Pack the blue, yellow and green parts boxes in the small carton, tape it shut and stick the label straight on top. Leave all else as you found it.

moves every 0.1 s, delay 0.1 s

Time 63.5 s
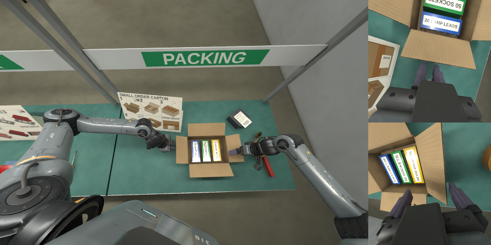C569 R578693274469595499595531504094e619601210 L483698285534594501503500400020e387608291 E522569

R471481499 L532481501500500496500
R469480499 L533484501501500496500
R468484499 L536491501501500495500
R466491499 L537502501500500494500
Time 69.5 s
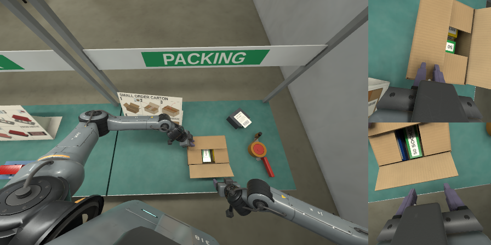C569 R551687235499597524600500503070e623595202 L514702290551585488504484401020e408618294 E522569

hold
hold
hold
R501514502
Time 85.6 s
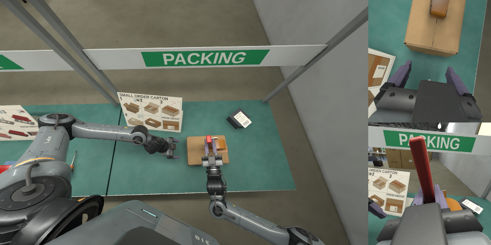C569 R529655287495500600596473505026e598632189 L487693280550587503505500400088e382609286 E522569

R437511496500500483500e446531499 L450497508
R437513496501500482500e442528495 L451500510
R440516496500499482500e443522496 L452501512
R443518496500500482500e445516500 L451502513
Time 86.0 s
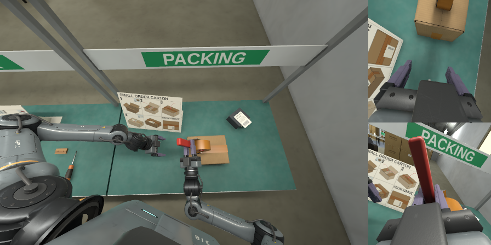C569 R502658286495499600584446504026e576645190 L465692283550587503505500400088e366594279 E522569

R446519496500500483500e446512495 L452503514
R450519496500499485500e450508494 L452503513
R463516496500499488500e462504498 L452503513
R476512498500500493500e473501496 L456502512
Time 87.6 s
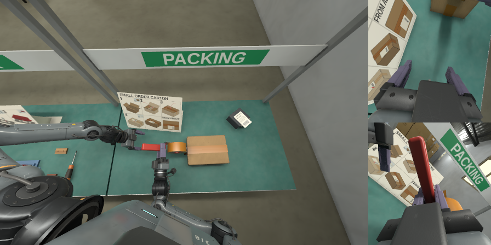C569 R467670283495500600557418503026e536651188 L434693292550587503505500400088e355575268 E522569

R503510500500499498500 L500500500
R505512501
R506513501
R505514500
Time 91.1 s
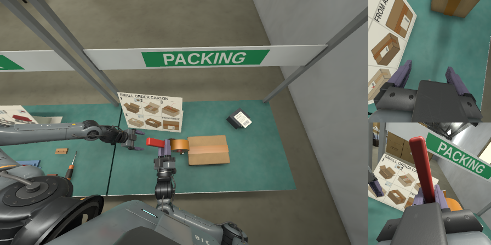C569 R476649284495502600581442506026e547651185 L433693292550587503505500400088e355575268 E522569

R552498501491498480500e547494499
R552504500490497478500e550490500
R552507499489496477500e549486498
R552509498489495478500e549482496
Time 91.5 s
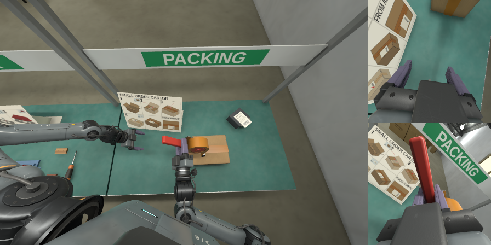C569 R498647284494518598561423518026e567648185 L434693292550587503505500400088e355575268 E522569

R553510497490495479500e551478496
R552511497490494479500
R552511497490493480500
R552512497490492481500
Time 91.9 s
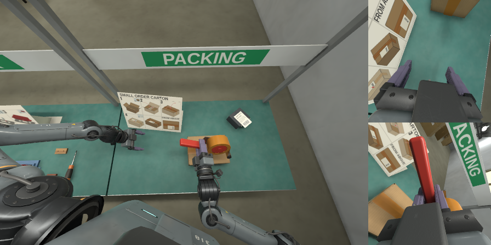C569 R518651283494533594536413533026e590638183 L434693292550587503505500400088e355575268 E522569

R552514496490491481500
R552515495490491481500
R552515495490490482500
R551515495490489483500
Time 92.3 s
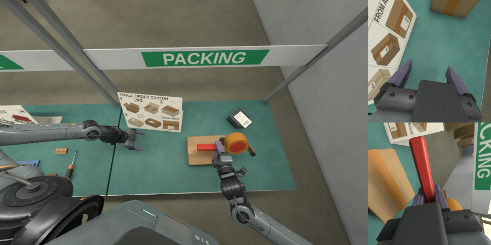C569 R544658281494551586502414551026e613617179 L434693292550587503505500400088e355575268 E522569

R552516495490489483500
R551518494490489483500
R550518493490488484500
R550519493489487484500
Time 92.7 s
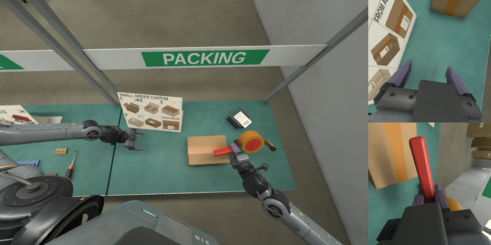C569 R566666279495565576471427562026e624596174 L434693292550587503505500400088e355575268 E522569

R551519494489486484500
R549520493490485485500
R549520493490484486500
R548522493489483487500e503493507
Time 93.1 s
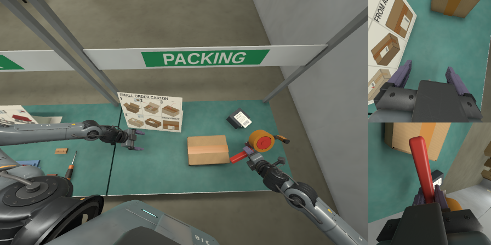C569 R586674276496577564446444563026e626587172 L434693292550587503505500400088e355575268 E522569

R548522493489483487500
R547523492489481487500
R546525491488480488500
R546527492487478488500
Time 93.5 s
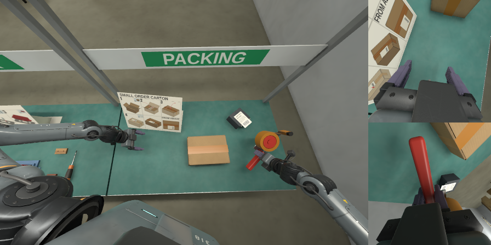C569 R610686272496589546418471550026e627586177 L434693292550587503505500400088e355575268 E522569

R545528492486476489500
R540528492486475491500
R536529492486474492500
R531530493486473493500
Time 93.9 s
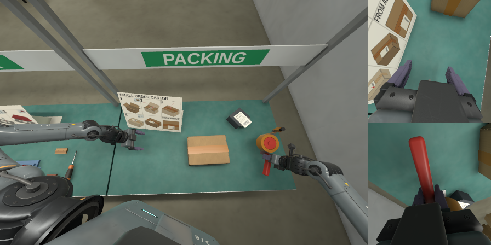C569 R629699268497597523402493520026e626592189 L434693292550587503505500400088e355575268 E522569

R525531494486474495500
R518537496490481497500
R511543498495489498500
R505539497498494499500
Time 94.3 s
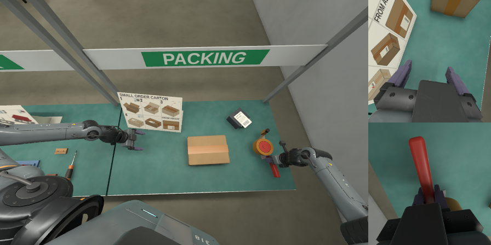C569 R640714266500600502401500484026e619600209 L434693292550587503505500400088e355575268 E522569

R501528499
R501517501
R501512500501501501540
R501506501501500501540
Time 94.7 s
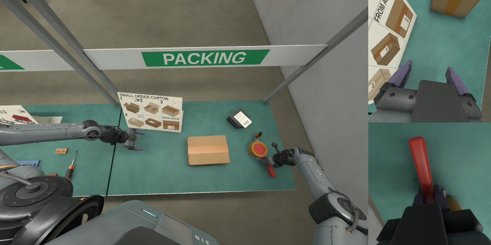C569 R641727265501600499402500478026e610609219 L434693292550587503505500400088e355575268 E522569

R501503501501500500540
R500501500501500500540
R500500500500500500540
R499500500500500500528
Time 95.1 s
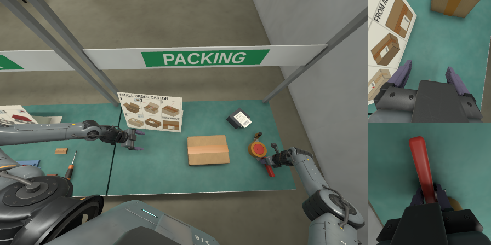C569 R641730265500600500402500478042e609610220 L434693292550587503505500400088e355575268 E522569

hold
R500501499
hold
R500500500
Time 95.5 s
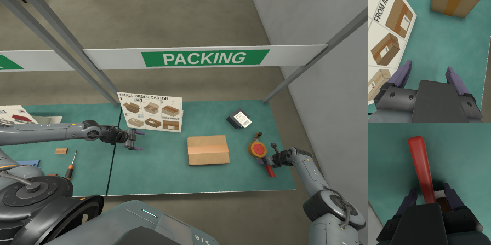C569 R641730265500600500402500478070e609610220 L434693292550587503505500400088e355575268 E522569

hold
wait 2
R500484500
R500467500500501501488
R503454500501503501500
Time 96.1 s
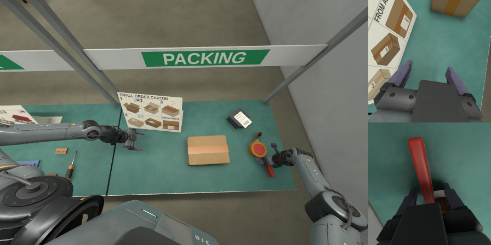C569 R641727265500600500402500478070e611608218 L433693292550587503505500400088e355575268 E522569

R500450502503506503500
R497455506509515507500
R496463510514524512500
R496469513516528516500
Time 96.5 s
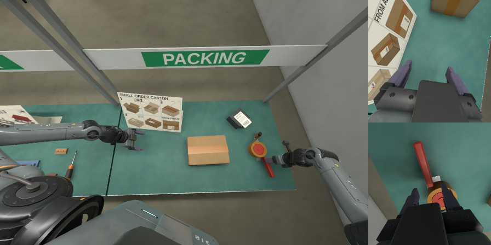C569 R641707267496600507401496490058e622596204 L434693292550587503505500400088e355575268 E522569

R495473517516528518500
R495478520514527520500
R495483521513526521500
R495489521512525523500
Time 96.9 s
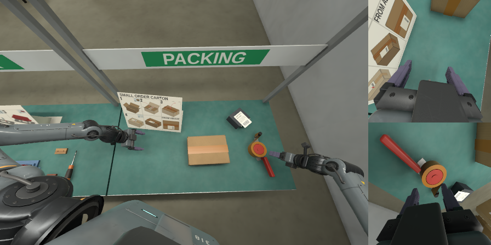C569 R639695274479591535409469528058e625593191 L434693292550587503505500400088e355575268 E522569

R495493519512523525500
R496498517511522526500
R497502513509520527500
R497504509507516523500
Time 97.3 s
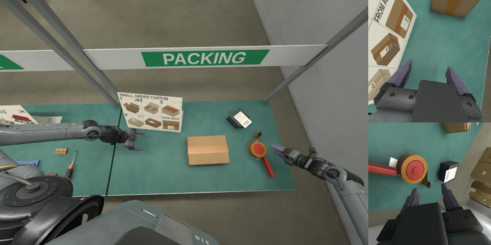C569 R637691282465573559442434547058e623599188 L434693292550587503505500400088e355575268 E522569

R498505505505511518500
R500503502503506510500
hold
R500500500
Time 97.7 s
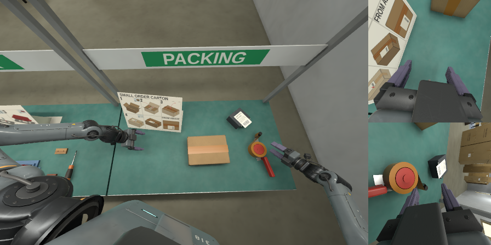C569 R636693285459557571471418550058e620606189 L434693292550587503505500400088e355575268 E522569

hold
hold
hold
B504501505
B514505519
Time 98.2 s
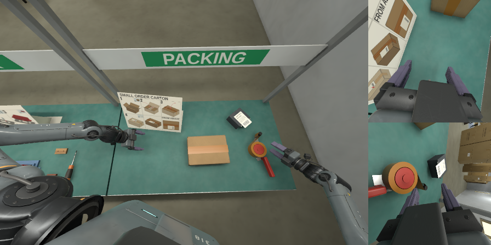C569 R636693285459557571471418549058e620606189 L434693292550587503505500400088e355575268 E522569

B525510536
B533513546
B532512543
B523508531
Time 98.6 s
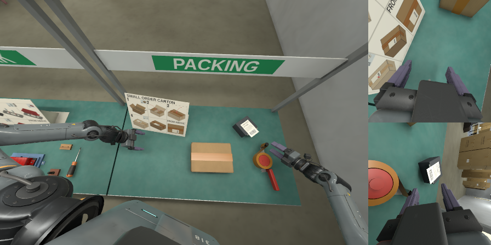C569 R636693285459557571471418549058e620607189 L434693292550587503505500400088e355575268 E522569

hold
hold
R501501496
hold
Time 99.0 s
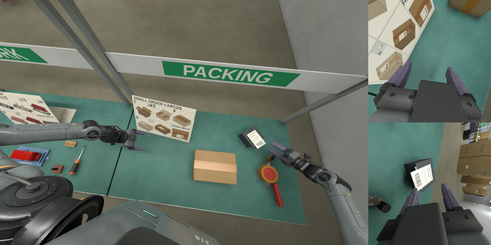C569 R636693285459557571471418549058e620607188 L434693292550587503505500400088e355575268 E522569

hold
hold
hold
hold
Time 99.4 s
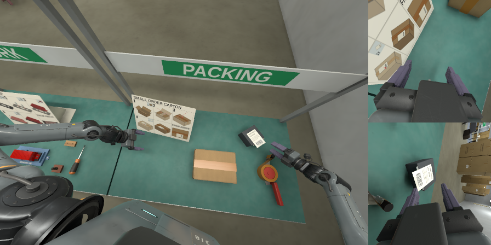C569 R636693285459557571471418550058e620607189 L434693292550587503505500400088e355575268 E522569

R499513502
R498526505
R494529512
R492526517
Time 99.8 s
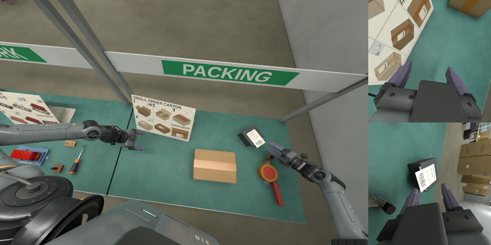C569 R636699286459557571471418549058e617610194 L434693292550587503505500400088e355575268 E522569

R492519516
R493512513
R494509510
R495507509499500500460
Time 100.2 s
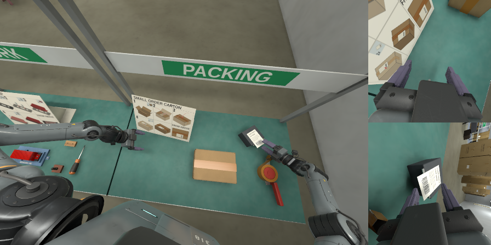C569 R632707292459557571471418549058e611615206 L434693292550587503505500400088e355575268 E522569

R497504506500500500460
R499502503500500500460
R500501500500500500460
R500500500500500500460
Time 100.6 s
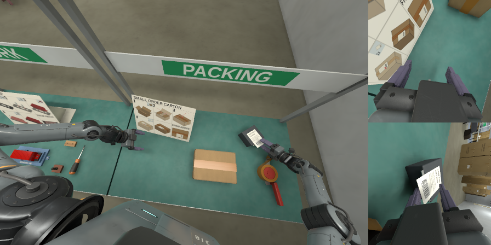C569 R631709295459557571471418550041e609616211 L434693292550587503505500400088e355575268 E522569

hold
hold
hold
hold
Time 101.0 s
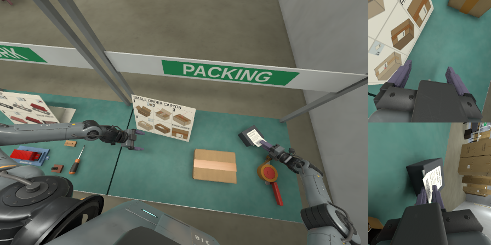C569 R631709295459557571471418550008e609616211 L434693292550587503505500400088e355575268 E522569

hold
R502495497
R504488492
R503480487
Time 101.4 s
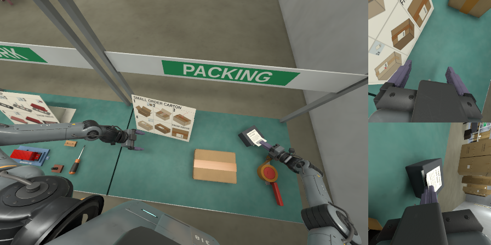C569 R631709295459557571472418549000e610616209 L434693292550587503505500400088e355575268 E522569

R498471485
R488464484500497500500
R478462482500493500500
R469467479500489501500
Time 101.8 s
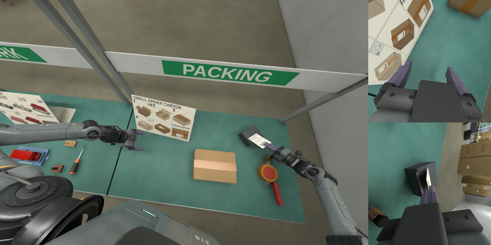C569 R629697289458558570470418549000e618609191 L434693292550587503505500400088e355575268 E522569

R463474476500487502500
R459480475500486502500
R458484475500486502500
R457487475500486502500
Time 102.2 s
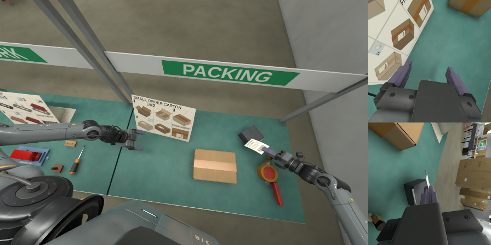C569 R614684278446558561463418544000e623600178 L434693292550587503505500400088e355575268 E522569

R456489475500486502500
R455492475501487502500
R455494475501487502500
R456496475501487503500
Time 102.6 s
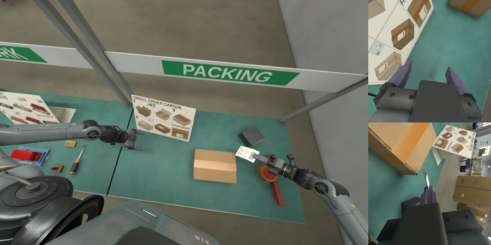C569 R597680269435556551457417536000e624594171 L434693292550587503505500400088e355575268 E522569

R456497476501487503500
R455499476501486503500
R455501476502485504500
R456504476502483505500
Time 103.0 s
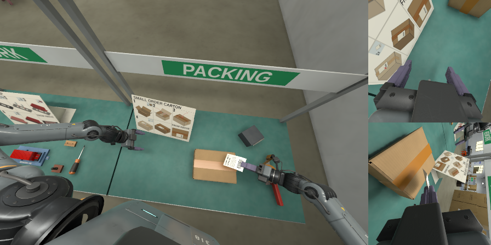C569 R575678256423553536453415525000e624593170 L434693292550587503505500400088e355575268 E522569

R458506477503481505500
R468508484503482506500
R480509490502484506500
R491505495501490503500
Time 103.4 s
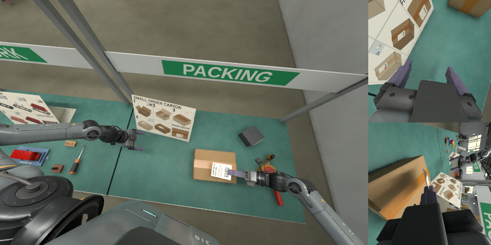C569 R558681247412545516456411509000e622600175 L434693292550587503505500400088e355575268 E522569

R498502499
R501501499500499500500
hold
hold
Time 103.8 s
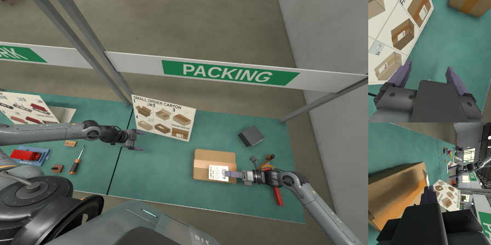C569 R555682245410542508458409504000e621603180 L434693292550587503505500400088e355575268 E522569

R498511500
R496521500
R495523501500500499500
R497522501500500498500
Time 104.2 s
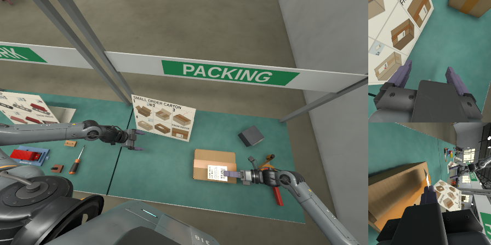C569 R554687245410542508458409504000e620606182 L434693292550587503505500400088e355575268 E522569

R500519500500500496500
R502516499500500495500
R503515500499500494500
R503515500499500494500
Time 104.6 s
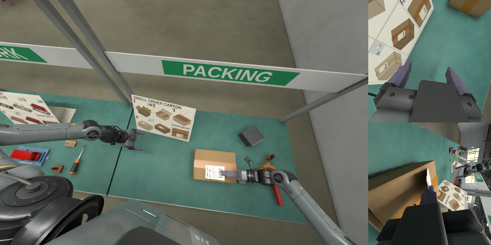C569 R554694246411546508454411503000e618610184 L434693292550587503505500400088e355575268 E522569

R502513500500500495500
R502510499500500495514
R502506499
R501503500
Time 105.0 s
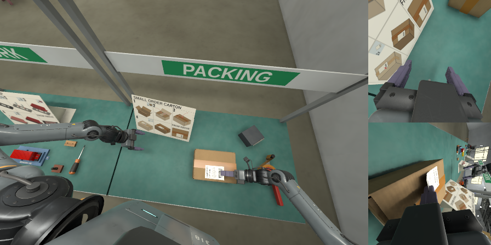C569 R555701246416554507446416504000e617611185 L434693292550587503505500400088e355575268 E522569

R501502500
hold
hold
hold
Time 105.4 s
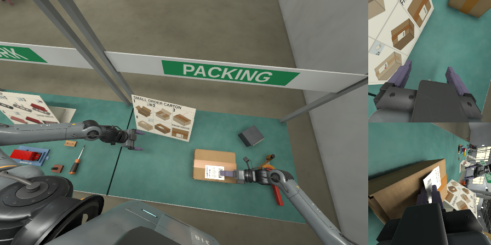C569 R555702246416554507446416504014e617611185 L434693292550587503505500400088e355575268 E522569

hold
R509495499
R518490498500500499500
R521487498499500495500
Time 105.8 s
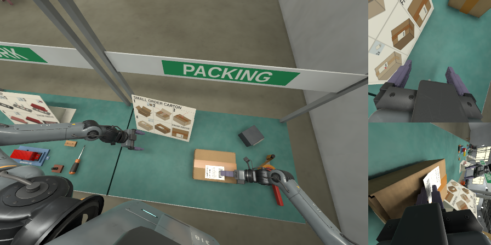C569 R557701245416554507446416504014e618610185 L434693292550587503505500400088e355575268 E522569

R515487499499500490500
R502489500498500480500
R491492501497500470500
R482496502496500465500
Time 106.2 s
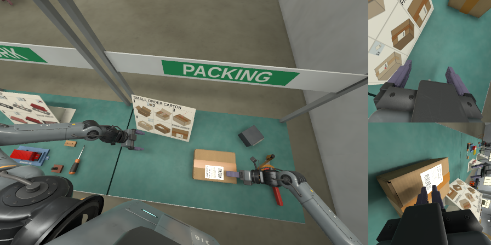C569 R563696245427568506432427506014e621603181 L434693292550587503505500400088e355575268 E522569

R478502502496500464500
R474509502497500464500
R472513503497500466500e472536563
R478515504498500474500e471526563
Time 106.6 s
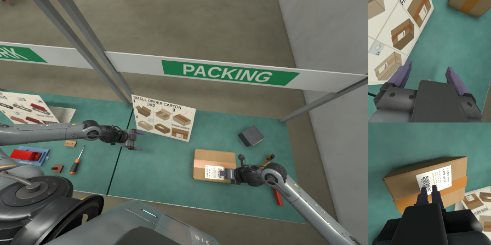C569 R553696245472596502404472509014e618608190 L434693292550587503505500400088e355575268 E522569

R487517504499500483500e477514549
R495517500499499492500e487505528
R498515499499499497540e495502511
R500509499500500499540
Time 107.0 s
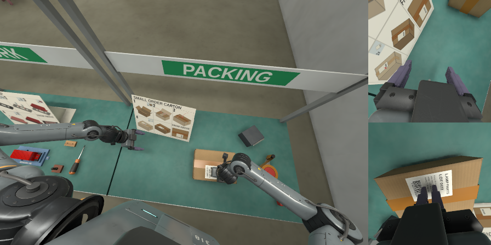C569 R547703246499600500400499509014e609615211 L434693292550587503505500400088e355575268 E522569

R500504499500500500540
R500503499500500500540
R496503500500500501540
R493503500500500501540
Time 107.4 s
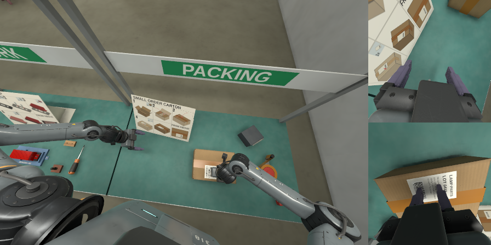C569 R548705246501600500400501509042e609616211 L434693292550587503505500400088e355575268 E522569

R494503499500500500535
R496503499
hold
hold
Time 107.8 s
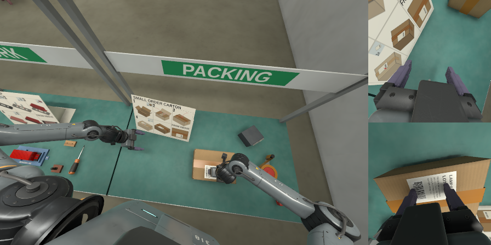C569 R547705246500600500400500508078e609616211 L434693292550587503505500400088e355575268 E522569

hold
hold
hold
R499487500e504490509
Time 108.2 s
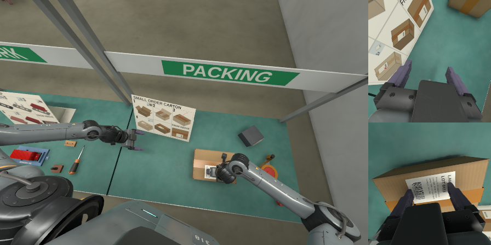C569 R547705246500600500400500508088e609616211 L434693292550587503505500400088e355575268 E522569

R502472500500501500500e511475516
R519465502500501502500e523459507
R535467501500500504500e531454487
R544471500500500505500e531460467
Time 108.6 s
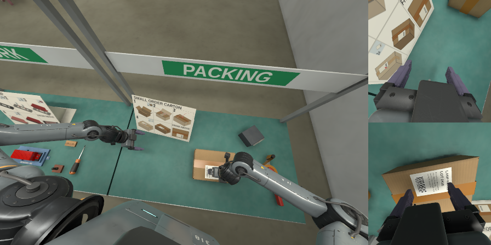C569 R550696247499600501400499509088e614606215 L433693292550587503505500400088e355575268 E522569

R547476501500500506500e526466456
R549478502500500507500e520468455
R550478503501500507500
R549478502501500506500
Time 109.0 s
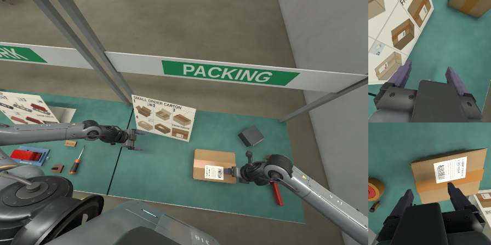C569 R570684247490599501401490509088e626589198 L434693292550587503505500400088e355575268 E522569

R547479502500500506500
R540483502500500505500
R530487501500500503500
R515493500500500502500
